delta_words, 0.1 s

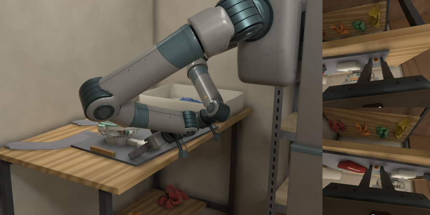R 34 542 1610, -67 57 48, -59 0 -81, 28. L -94 542 1436, -69 57 45, -55 0 -84, 29. Base. Camera 569, 0 25 97, 100 0 0

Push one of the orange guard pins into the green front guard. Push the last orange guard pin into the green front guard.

R down 1 tipaway 0 L right 0
